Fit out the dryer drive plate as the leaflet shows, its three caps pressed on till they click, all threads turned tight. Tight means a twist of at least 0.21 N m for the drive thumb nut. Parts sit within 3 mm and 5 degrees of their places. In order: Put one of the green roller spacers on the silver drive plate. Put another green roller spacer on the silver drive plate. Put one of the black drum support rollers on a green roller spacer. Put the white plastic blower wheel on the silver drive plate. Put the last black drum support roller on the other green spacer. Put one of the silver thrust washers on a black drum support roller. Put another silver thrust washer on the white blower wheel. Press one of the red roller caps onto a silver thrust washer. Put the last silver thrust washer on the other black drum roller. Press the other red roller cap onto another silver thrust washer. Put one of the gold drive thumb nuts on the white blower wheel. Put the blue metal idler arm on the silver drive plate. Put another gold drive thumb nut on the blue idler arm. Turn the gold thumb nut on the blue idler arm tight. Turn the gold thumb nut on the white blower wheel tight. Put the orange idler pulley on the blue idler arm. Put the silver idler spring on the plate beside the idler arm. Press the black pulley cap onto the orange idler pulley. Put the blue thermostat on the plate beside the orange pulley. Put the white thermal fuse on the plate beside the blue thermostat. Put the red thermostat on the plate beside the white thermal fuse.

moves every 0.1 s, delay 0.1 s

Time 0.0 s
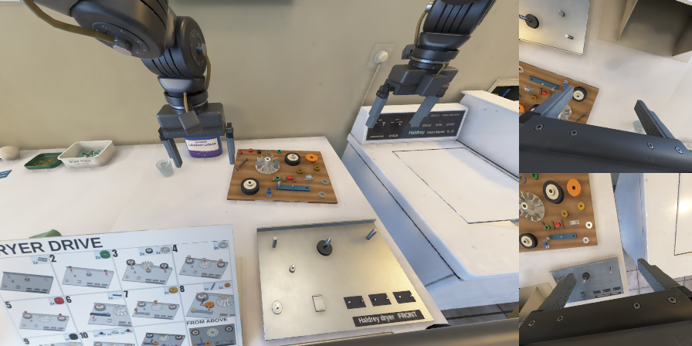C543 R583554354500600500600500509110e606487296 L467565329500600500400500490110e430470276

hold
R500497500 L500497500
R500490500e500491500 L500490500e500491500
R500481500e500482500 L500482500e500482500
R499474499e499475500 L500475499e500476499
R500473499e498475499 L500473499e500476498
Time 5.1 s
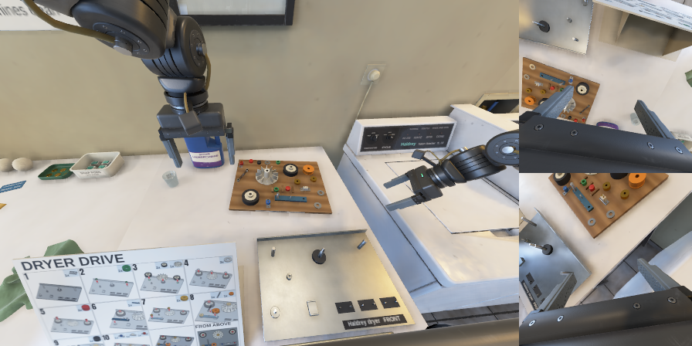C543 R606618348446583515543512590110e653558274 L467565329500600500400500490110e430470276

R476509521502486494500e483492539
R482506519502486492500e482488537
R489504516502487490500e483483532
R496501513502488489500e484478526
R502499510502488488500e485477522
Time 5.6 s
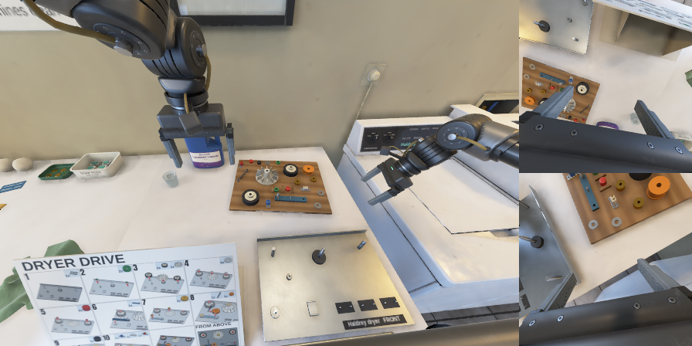C543 R596622357455589505521505598110e644553293 L467566329500600500400500490110e430470276

R508496507501489487500e486474518
R513494505501490487500e486473515
R517493504501491487500e488475511
R518492503501492487500e489477509
R519491502501492488500e490476506
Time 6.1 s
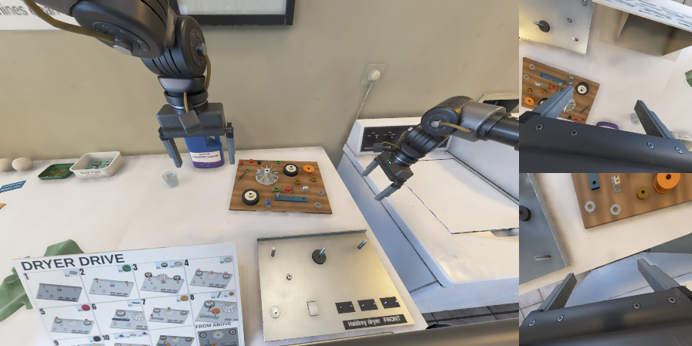C543 R602620361474596501504500600110e637540301 L467565329500600500400500490110e430470276

R520490501501493489500e491477504
R520489500500495490500e492481503
R519488500500496490500e492482503
R518489500500497491500e493484502
R515491501500497493500e494486501
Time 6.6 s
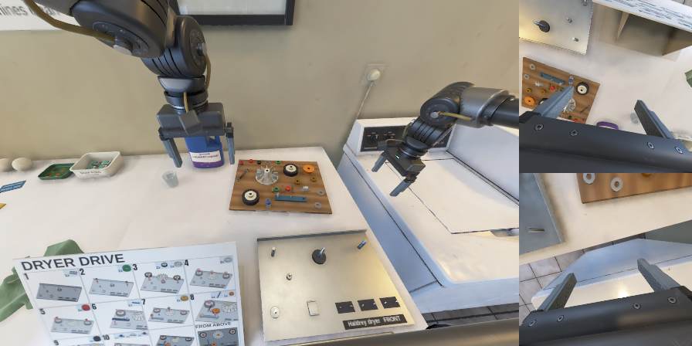C543 R612614361491600500494500600110e633530304 L467565329500600500400500490110e430470276

R513492500500498494500
R510493500500498495500
R507495500
R504497500500499498500
hold
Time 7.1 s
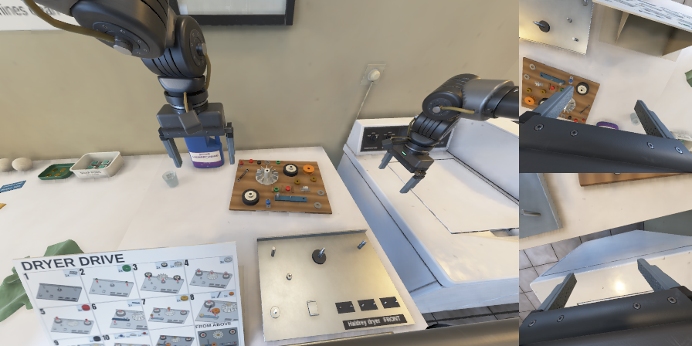C543 R617611361499600500490500600110e631525304 L467565329500600500400500490110e430470276

hold
hold
B500500504
B501500515
B502500531
R497499501 B503500546
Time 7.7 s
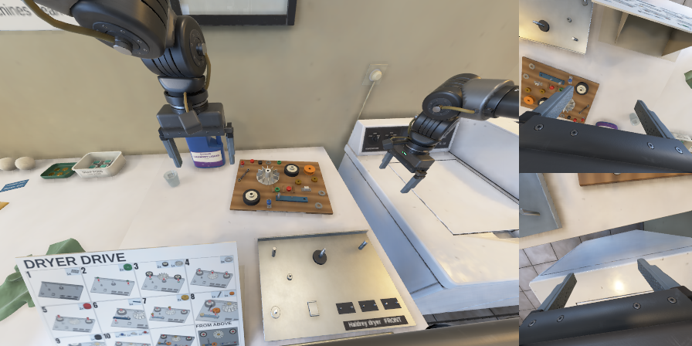C543 R617611361500600500490500600110e630525304 L467565329500600500400500490110e430470276

R496499502 L496501501 B504500557
B505500566
B505500572
R499500500 L499499499 B505500574
B505500573
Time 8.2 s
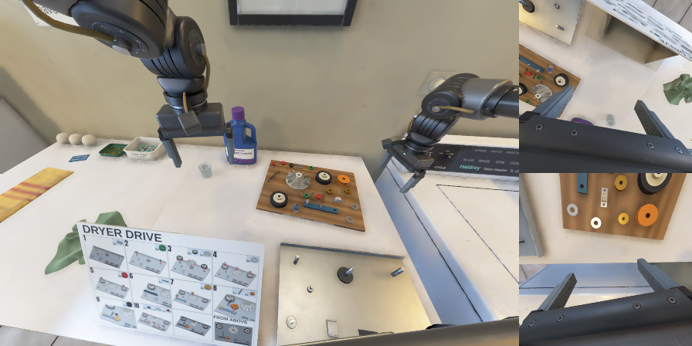C543 R617611361500600500490500600110e630525304 L467565329500600500400500490110e430470276

B505500569
R500499500 B504500561
B504500550
L502500499 B503500536
R502500498 B502500521
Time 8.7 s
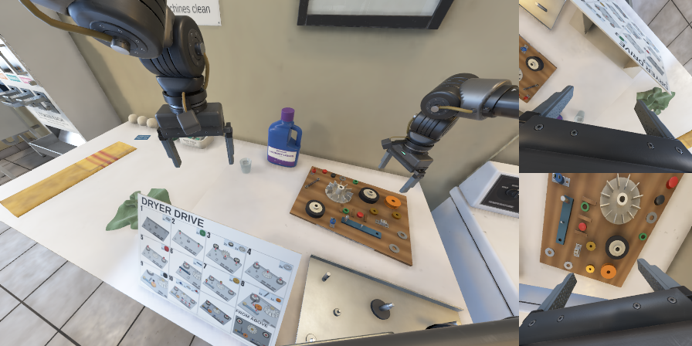C543 R617611362500600500490500600110e631525304 L467565329500600500400500490110e430470275

R503500498
R503500497 L502499499
hold
hold
hold
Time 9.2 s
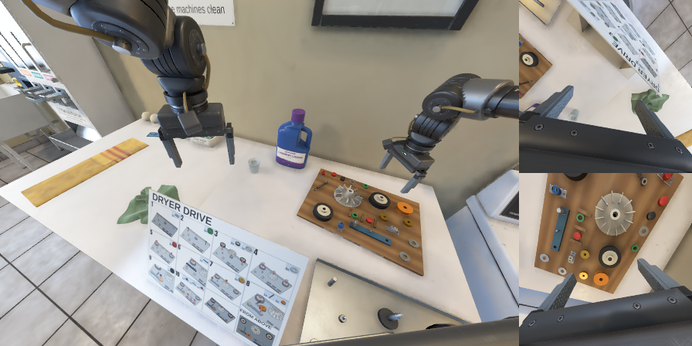C543 R617611361500600500490500600110e630525304 L467565329500600500400500490110e430470276

R500510510500500500460
R502522522500500500460
R504536536500500500460
R505544545e467537541
R505551547501500500460e463549541
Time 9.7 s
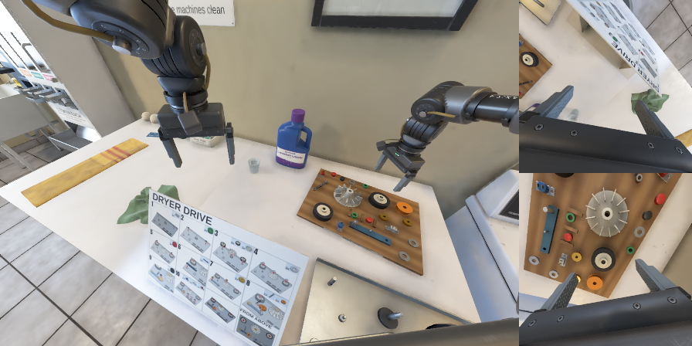C543 R618618369500600499490501600096e625530311 L467565329500600500400500490110e430470276

R504552541501500500460e459555538
R503545525501500499468e468546525
R501535510
R501519501
R501506500
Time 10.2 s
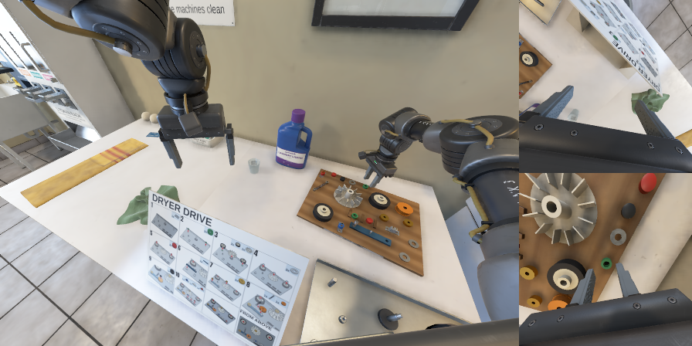C543 R619641384500600499490501600038e609552326 L467566329500600500400500490110e430470276

hold
hold
hold
hold
hold
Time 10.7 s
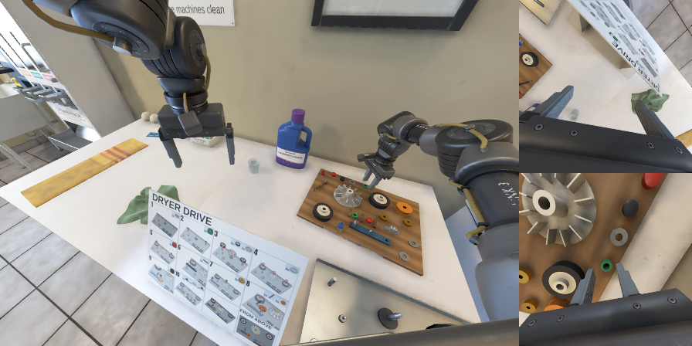C543 R620643385500600500490500600038e609553326 L467565329500600500400500490110e430470276

R499499500
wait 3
R500500500
hold
R500503500
R499508501
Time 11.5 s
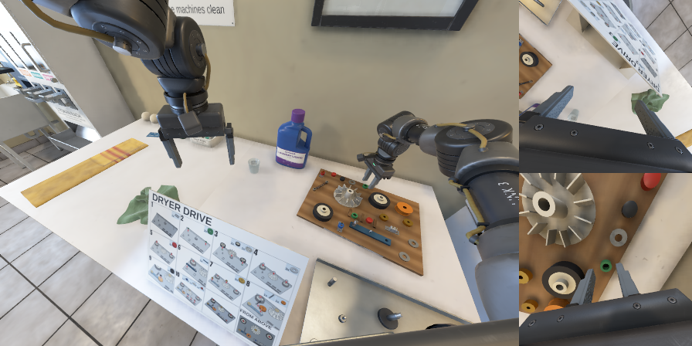C543 R619643385500600500490500600038e608553326 L467565329500600500400500490110e430470276

R498512501
R499512501500500501500
R500509500
R500504500500500500500
hold
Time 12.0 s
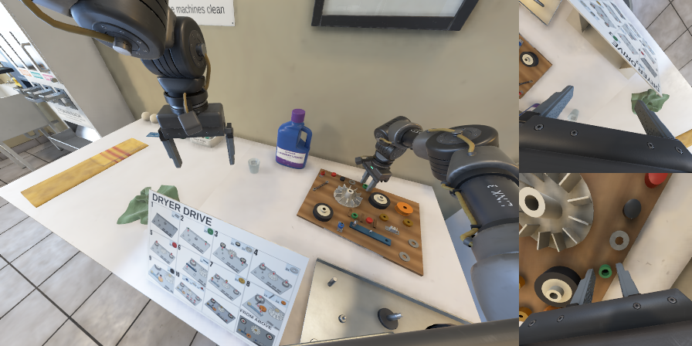C543 R619648385499600500490500600038e607557327 L467565329500600500400500490110e430470276

hold
R500500500500500500477
hold
hold
hold
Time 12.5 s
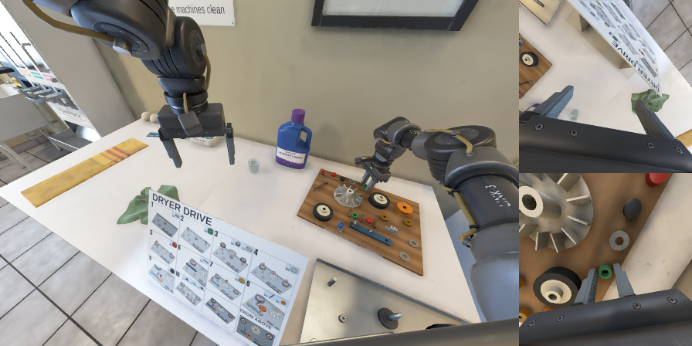C543 R619648385500600500490500600023e606557327 L467565329500600500400500490110e430470276

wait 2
R500499499500500500493
R500499499500500500504
hold
R500500500
hold
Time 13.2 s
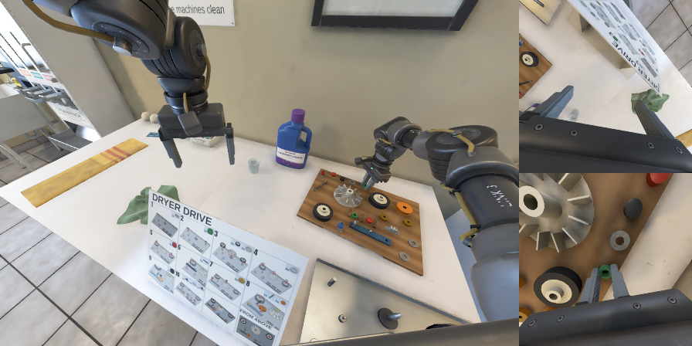C543 R619648385500600500490500600020e607557327 L467565329500600500400500490110e430470276

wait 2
R497486499
R490472498
R472463494
R454465487
R440471484
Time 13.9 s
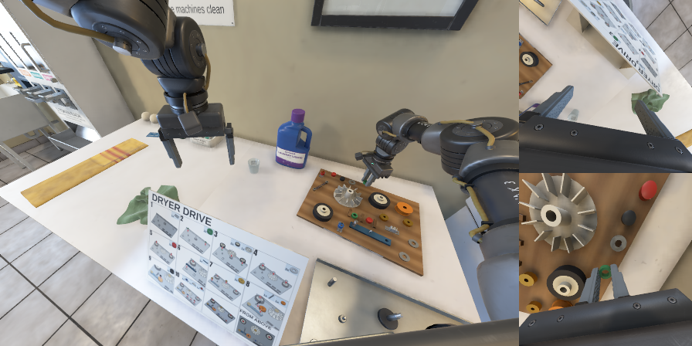C543 R616641384500600500490500600020e610550325 L467565329500600500400500490110e430470276

R435480483e500482498
R431487484e490484504
R431490483e483485508
R430492482e479488510
R430494481e475493512
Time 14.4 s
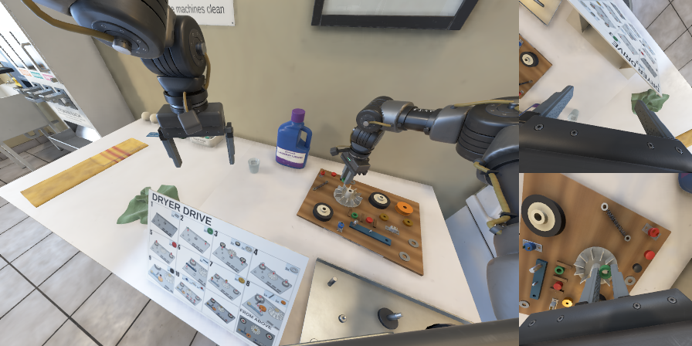C543 R583629376500600500490500600020e610540325 L467565329500600500400500490110e430470276

R431495482e469489513
R430495483e463488514
R431495483e459490514
R432494483
R432494483
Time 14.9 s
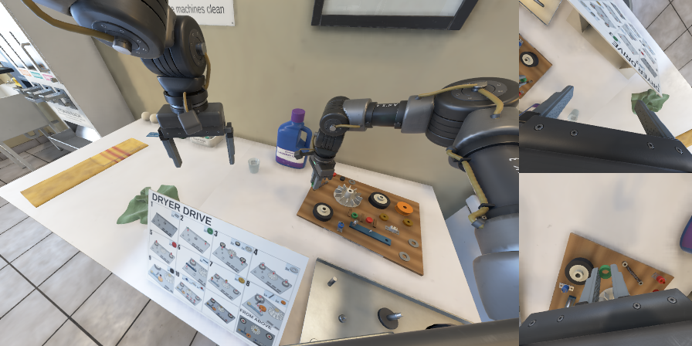C543 R549626367500600500490500600020e593535331 L467565329500600500400500490110e430470276

R432494482e449493510
R433493482e445487506
R436492484e446488503
R448493487
R464494491
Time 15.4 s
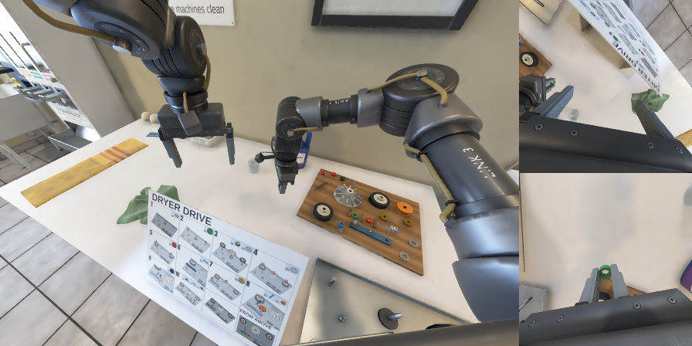C543 R516623358500600500490500600020e568531335 L467565329500600500400500490110e430470276

R482497495
hold
hold
hold
hold
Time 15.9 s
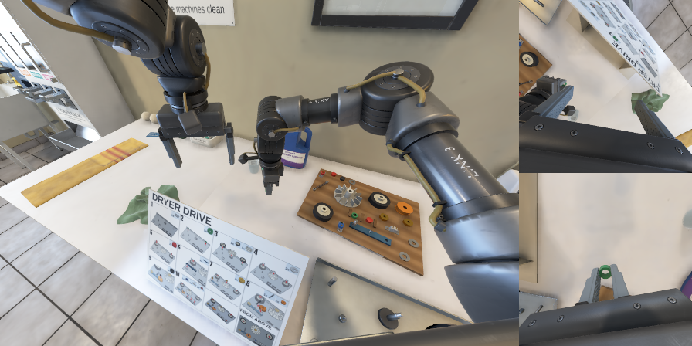C543 R506622356500600500490500600020e560531335 L467565329500600500400500490110e430470276

B496500495
B485500481
B470501462
R503497496 L504498495 B460502448
R505496494 B457502445
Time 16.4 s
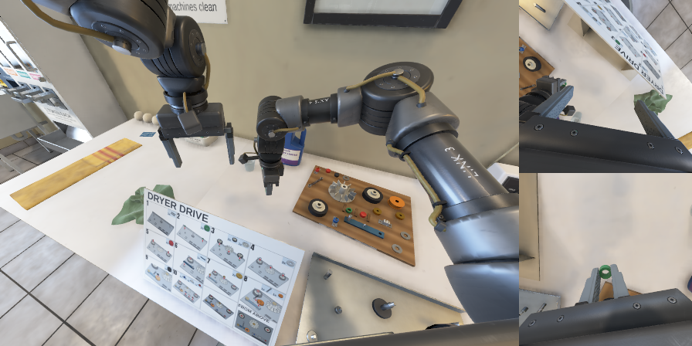C544 R507622355501600499490501600020e563531330 L467566328500600499400500490110e433470273

B464502454
B477501471
R495503505 B492500489
R493505507 L493504509 B500500494
R496503505 B501500484
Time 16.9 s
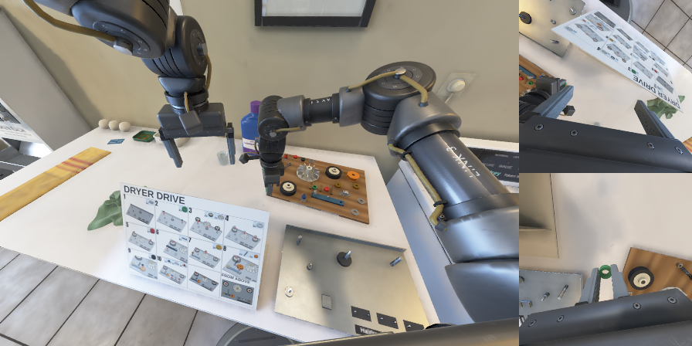C543 R506621357499600501490499600020e559531338 L467564329499600501400499490110e429470278

R502500500 B499500469
B498500457
L506497495 B498500448
B498500441
R499501502 L498502503 B498500433
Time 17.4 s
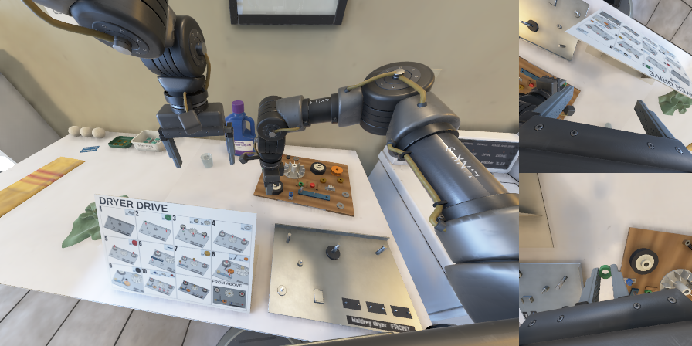C543 R506622356500600500490500600020e559531336 L467565329500600500400500490110e430470277

B497500427
L502499500 B497500423
B497500419
B497500418
B497500418
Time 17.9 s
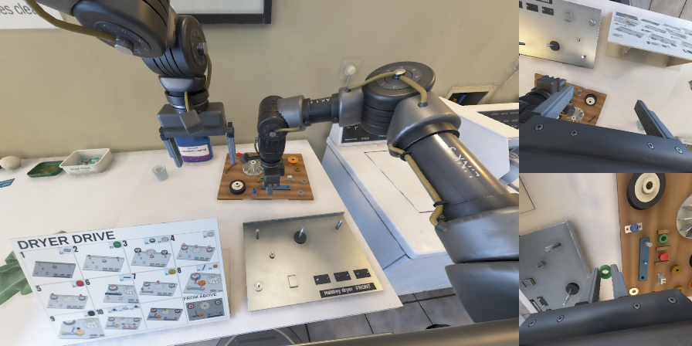C543 R507622356500600500490500600020e560531335 L468565329500600500400500490110e431470276

L498501500 B497500421
B497500425
B497500428
B497500435
B498500442
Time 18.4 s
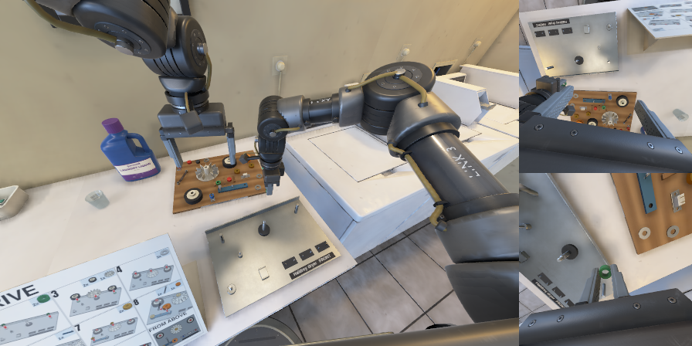C543 R507622356500600500490500600020e561531335 L468565329500600500400500490110e431470276

B498500452
R498500500 B498500461
L497500500 B499500471
R498500499 B499500482
hold
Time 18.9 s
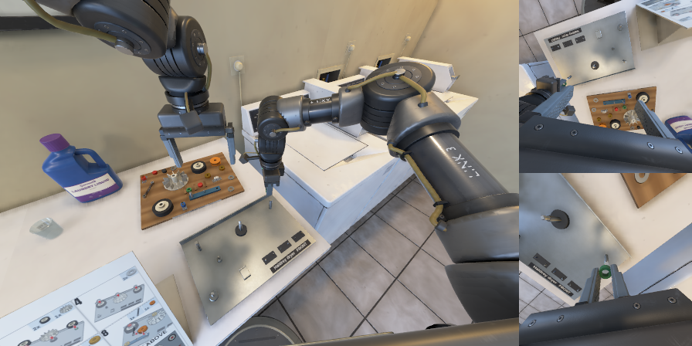C543 R507622356500600500490500600020e560531335 L468565329500600500400500490110e430470276

R498500500 L499500499
hold
hold
hold
hold
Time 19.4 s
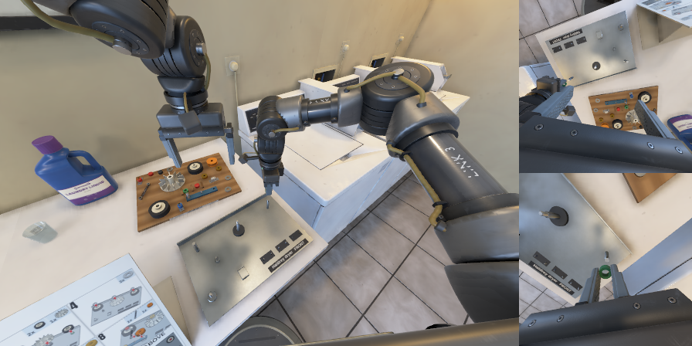C543 R507622356500600500490500600020e560531335 L467565329500600500400500490110e431470276

L494509506500493500460e490508513
L485520514500484500460e479518527
L475532523500474500460e468530541
L469540530500468500460e468537543
L466545533500465500460e468543543
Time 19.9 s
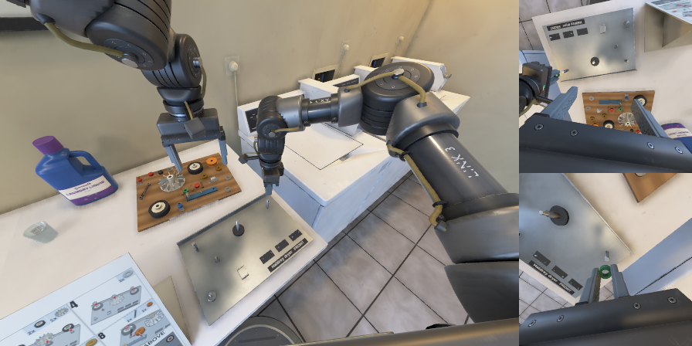C543 R506622356500600500490500600020e560531336 L462572334500600500404500471089e423476285

L466545533500464500463e468547540
L467545532500463500500e468552538
L466545532501462500500e472552533
L465546534501462501500e476553528
L465546534501463501500e481551524
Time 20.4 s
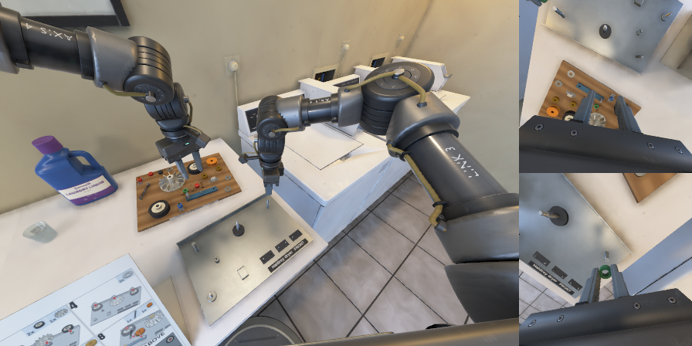C543 R506622356500600500490500600020e560531335 L446594349501600499439500421038e407500304

L466546533500463500500e484552521
L466545533501463500500e488549518
L466545533501463500500
L467546533501463501500
L469547532501464500500
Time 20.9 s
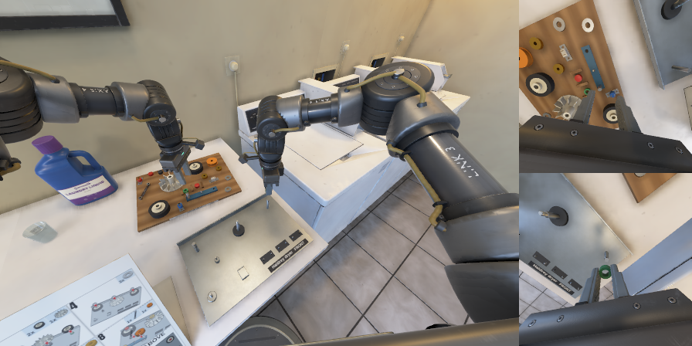C543 R506622356500600500490500600020e560531335 L428617365500600499499499400038e400525315

L473545529501467500500
L481537520501476500500
L491528511501486501500
L498515505501494501500
L501505502501498500500
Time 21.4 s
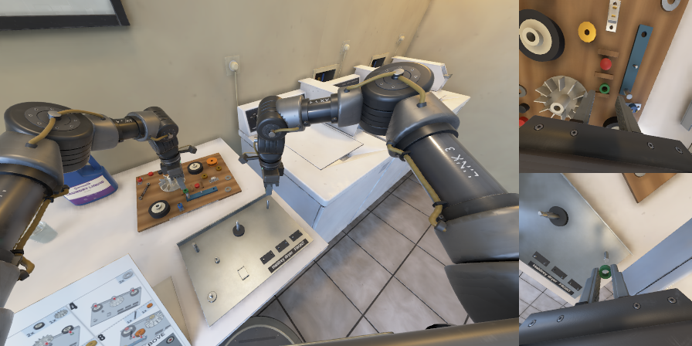C543 R506622356500600500490500600020e560531335 L416637376500600499545499411038e405544320

hold
L500499500
hold
L501497500500500500496
L503492500
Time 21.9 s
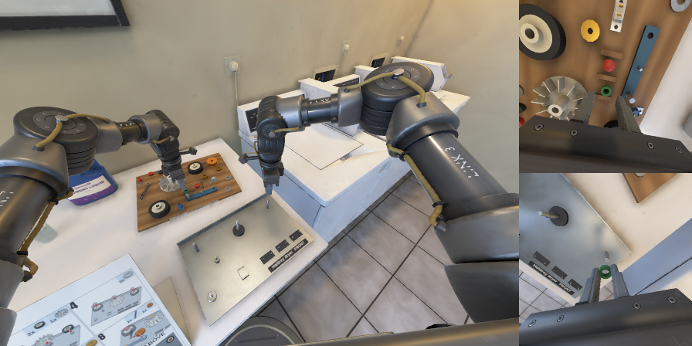C543 R506622356500600500490500600020e560531335 L416639377500600500547500412038e405545320

L504491500
hold
hold
hold
hold
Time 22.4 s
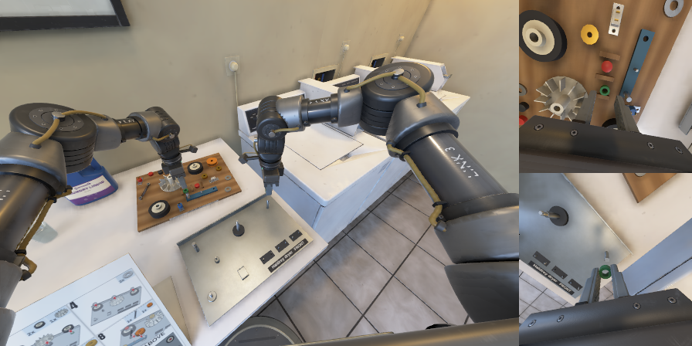C543 R506622356500600500490500600020e560531335 L417636377500600500547500412034e405544320

L500499500
hold
hold
hold
L500510499
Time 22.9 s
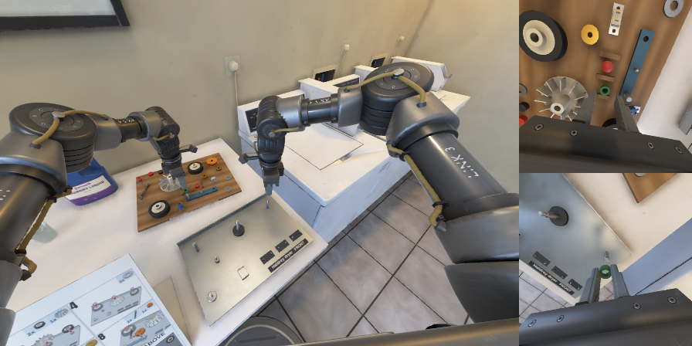C543 R506622356500600500490500600020e560531335 L417636377500600500547500412034e405544320

L500519499501500500500
L499524499
L499522500
L500517500e501517501
L501513500
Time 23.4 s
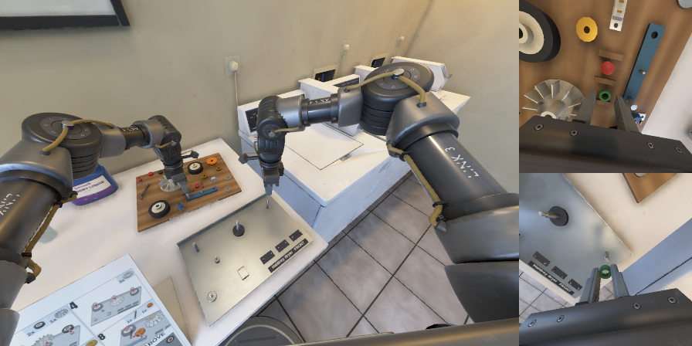C543 R506622356500600500490500600020e560531335 L417644377500600501547500412034e405549321

L500507500
hold
hold
L500500500500500500482
hold
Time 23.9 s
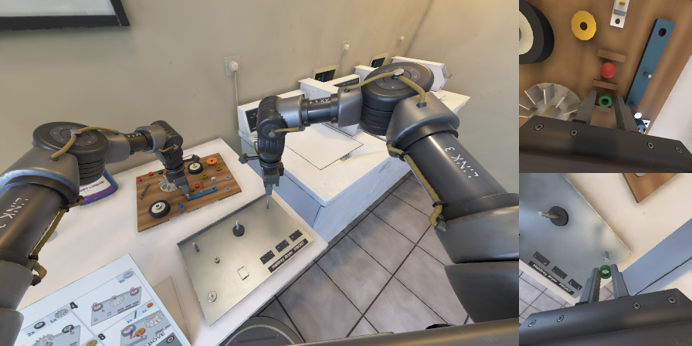C543 R506622356500600500490500600020e560531335 L417648377500600501547501412034e405553321

hold
hold
hold
L500499500500500500493
L500499500500500500504
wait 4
R501500501 L501491499
R501499501 L501480497500499500500
R501499501 L505466490500495500500
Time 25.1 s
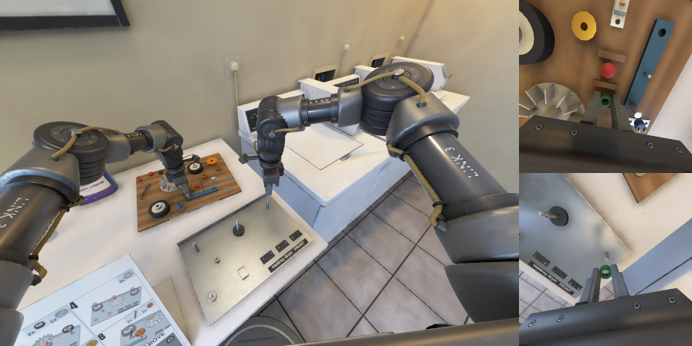C543 R507622356500600500490500600020e560531335 L417647377500600500547500412020e405552321

R501499500 L510459478500491500500
L516462464500489500500
L520471452499488500500
L523482446499488500500e473482484
L525487444499488499500e480482486
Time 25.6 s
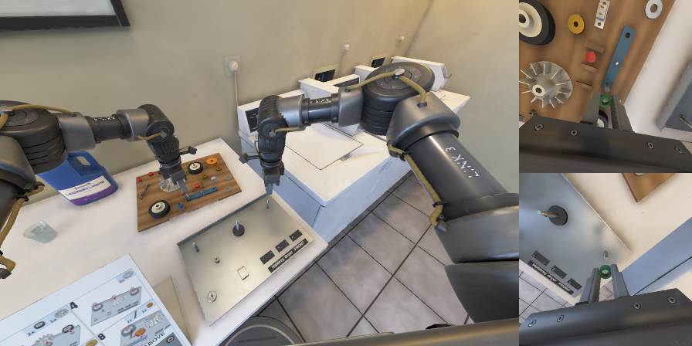C543 R507622356500600500490500600020e560531335 L423630364500600501559501419020e393540315

L526492442499488499500
L526493441498488499500
L525494442499488500500e497485495
L525495442499488500500e506484499
L525494443499488500500e508486501
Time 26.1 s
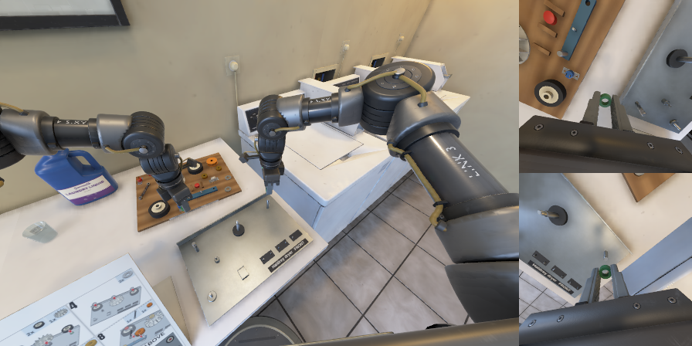C543 R507621356500600500490500600020e560531335 L435625337500600501574501433020e386533310

L524493447498489500500
L518493459498491500500
L512494471499493500500
L507497484
hold
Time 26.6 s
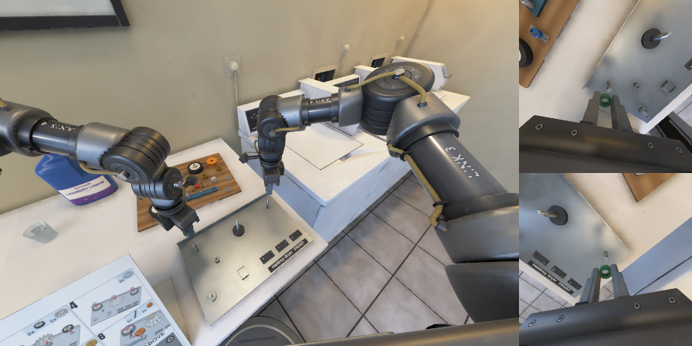C543 R507622356500600500490500600020e560531335 L444622316500600501584500446020e390528311

hold
hold
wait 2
R500500499
R501500499
hold
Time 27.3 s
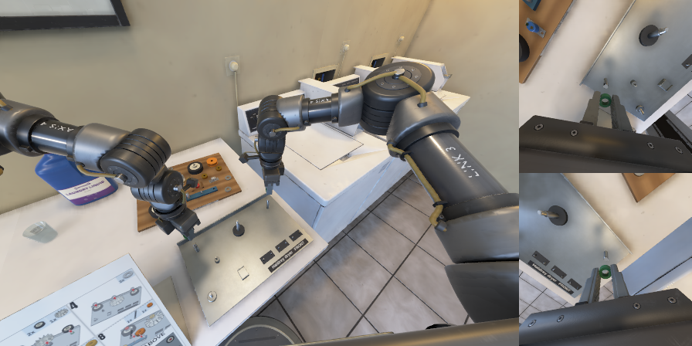C543 R507622356500600500490500600020e560531335 L446622313500600500585500447020e391527311

hold
hold
R500513500 L501513500
R500526501 L501526501499499500500
R500533501500499500500 L501532501
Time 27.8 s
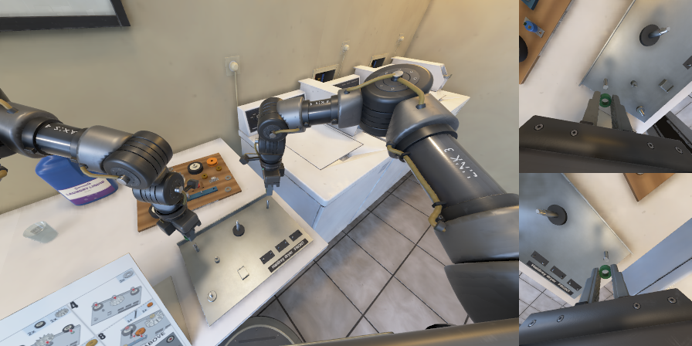C543 R507625357500600500490500600020e560532336 L446625313500600500585500447020e391529312

R499527502 L501527502
R499519500 L501519500
R500511499 L501512499
R500508499 L500508499
R500511499 L500510499e502506502
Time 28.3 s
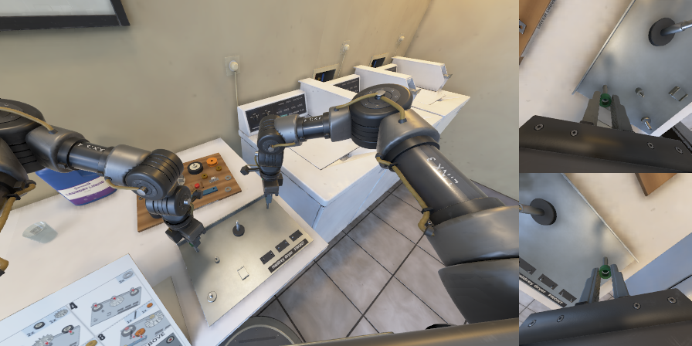C543 R507635357500600500489500599020e559540337 L446635313500600499585500448020e392539315

R500517500 L500516500e500511502
R500521500 L500521500e502516503
R500523500 L500524500e501520503
R500522500 L500522500e502518503
R501518500 L500519499e502516502
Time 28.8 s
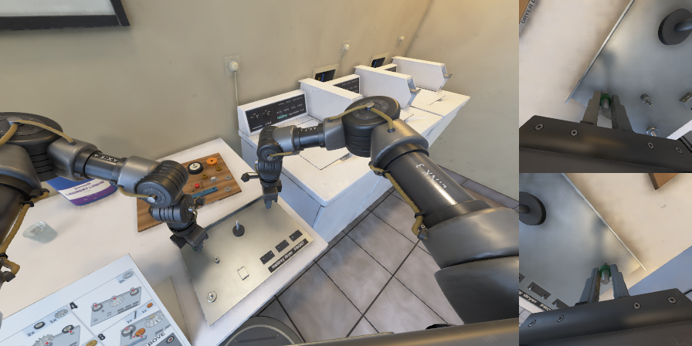C543 R507645357500600500489500599020e558546337 L446645313500600499585500448020e393545316

R500512500 L500512500
R500507499 L501506500
hold
hold
L500500500
